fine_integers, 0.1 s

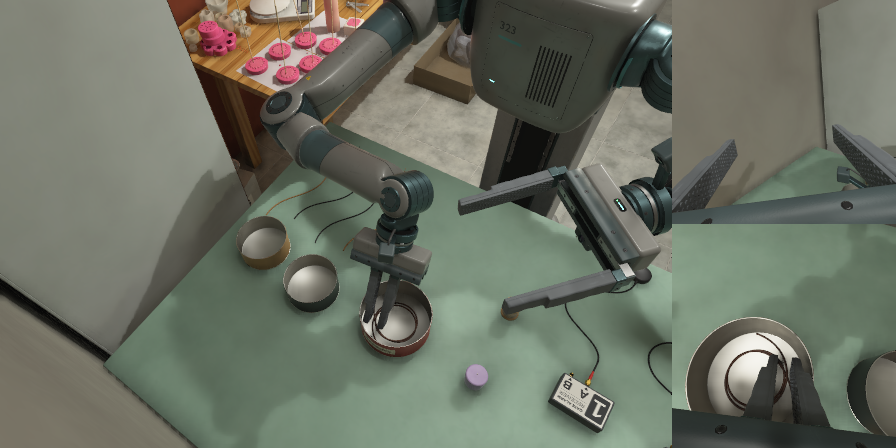R 661 37 925, 48 12 -87, 24 -97 0, 17. L 618 186 1268, 81 -59 -7, -59 -81 2, 128. Camera 929 278 1783, -37 -42 -83, -65 75 -9
66139,3672,92465,-29553,-3659,-7873,1726,61808,18645,126777,19339,-6120,17923,12800

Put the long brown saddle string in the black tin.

66208,3630,92256,-29531,-3657,-7907,1726,61834,18699,126747,19338,-6128,17932,12800
